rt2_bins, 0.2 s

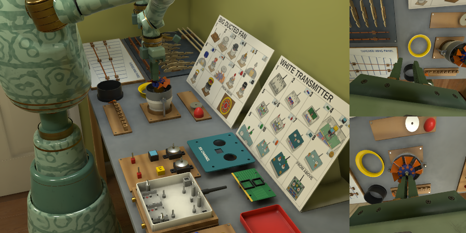R 367 -66 146, -1 -1 -100, 10 -99 1, 5. L 392 150 195, 0 -1 -100, -24 -97 1, 28. Base. Camera 1 -1579 859, 24 84 -49, 95 -29 -3

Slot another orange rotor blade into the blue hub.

0 128 128 125 129 127 122 241 128 128 128 128 128 128 189 128 128 128
